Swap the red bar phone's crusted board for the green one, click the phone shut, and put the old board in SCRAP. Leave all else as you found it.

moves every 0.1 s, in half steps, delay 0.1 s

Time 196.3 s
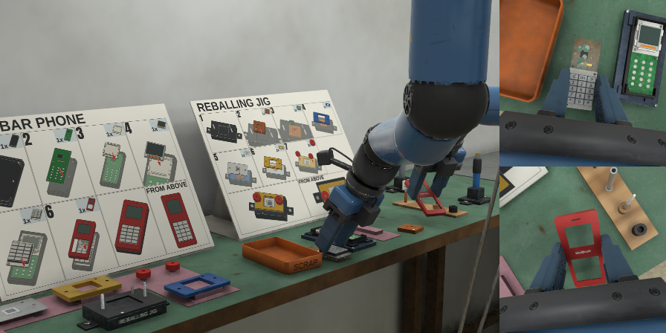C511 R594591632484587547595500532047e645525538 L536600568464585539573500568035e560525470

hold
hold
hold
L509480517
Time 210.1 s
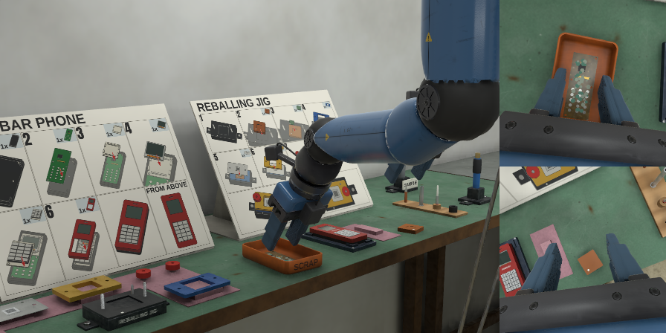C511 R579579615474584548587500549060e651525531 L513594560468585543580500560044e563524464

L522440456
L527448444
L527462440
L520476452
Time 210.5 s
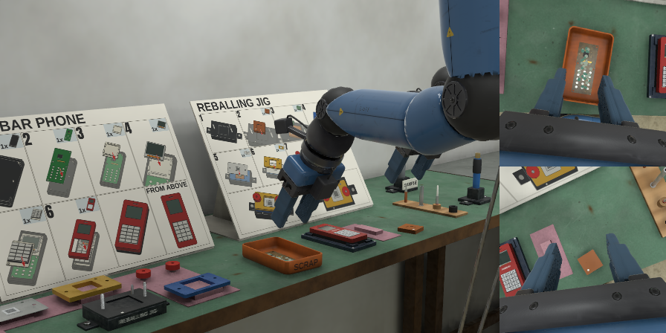C511 R579578615474584548587500549060e651525531 L519582547468585543580500560044e569522451

L513484469
L507492487
hold
hold
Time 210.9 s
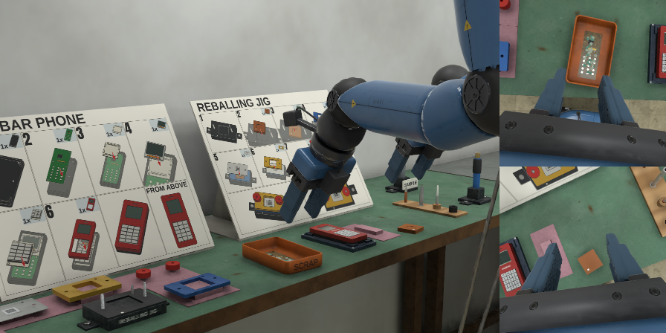C511 R579579615474584548587500549060e651525531 L520580544468585543580500560044e571521447

hold
hold
hold
hold
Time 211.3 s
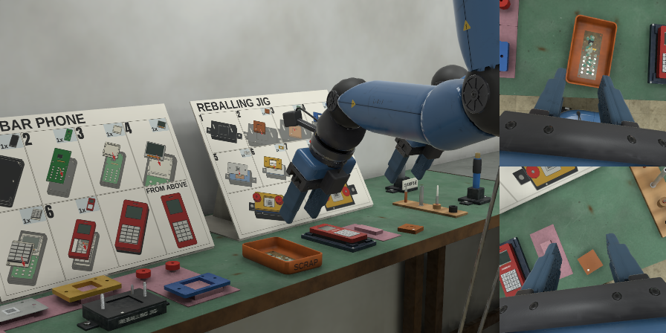C511 R579578615474584548587500549060e651525531 L520580544468585543580500560044e571521447

hold
hold
hold
hold
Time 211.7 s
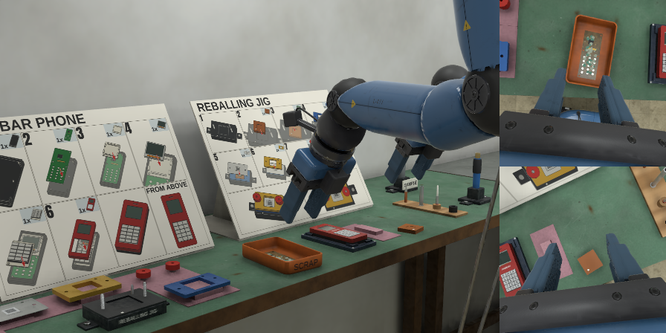C511 R579579615474584548587500549060e651525531 L520580544468585543580500560044e571521447

hold
hold
hold
hold
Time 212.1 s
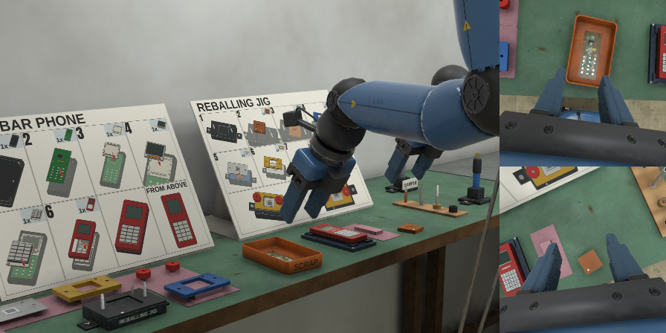C511 R579578615474584548587500549060e651525531 L520580544468585543580500560044e571521447

done
